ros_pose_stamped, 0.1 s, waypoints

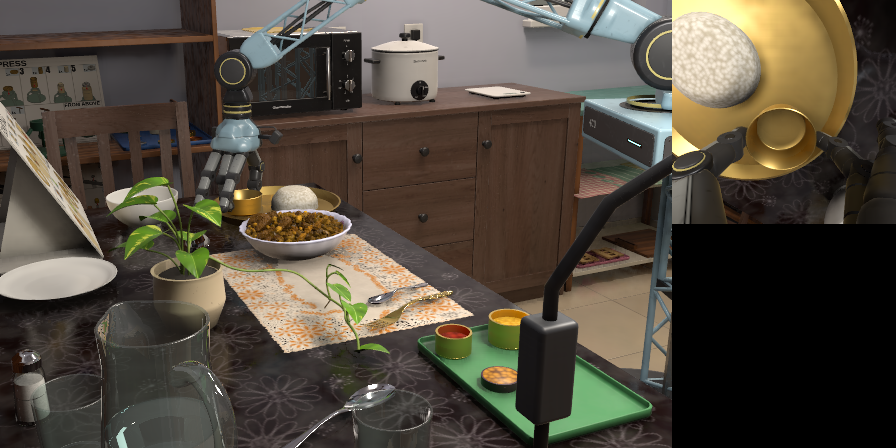R 905 -188 43, 1 3 -100, 46 89 3, 81, tips 0 -57 176, 30 119 162, 0 48 178, -30 119 162. Base. Camera 782 1501 500, -5 -95 -30, -100 6 -1
pose: {position: {x: 0.9052, y: -0.1875, z: 0.0427}, orientation: {x: 0.238, y: 0.971, z: 0.014, w: 0.001}}
gripper: {position: 0.0810}
thumb: {thumb_x: 0.0000, thumb_y: -0.0568, thumb_z: 0.1760}
index: {index_x: 0.0303, index_y: 0.1189, index_z: 0.1615}
middle: {middle_x: 0.0000, middle_y: 0.0475, middle_z: 0.1779}
ring: {ring_x: -0.0303, ring_y: 0.1189, ring_z: 0.1615}
base: {forward: 0.0000, left: 0.0000, turn_left: 0.000}

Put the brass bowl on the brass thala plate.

pose: {position: {x: 0.9044, y: -0.1876, z: 0.0423}, orientation: {x: 0.236, y: 0.972, z: 0.014, w: 0.001}}
gripper: {position: 0.0644}
thumb: {thumb_x: 0.0000, thumb_y: -0.0513, thumb_z: 0.1760}
index: {index_x: 0.0303, index_y: 0.1110, index_z: 0.1675}
middle: {middle_x: 0.0000, middle_y: 0.0410, middle_z: 0.1772}
ring: {ring_x: -0.0303, ring_y: 0.1109, ring_z: 0.1675}
base: {forward: 0.0001, left: 0.0000, turn_left: 0.000}
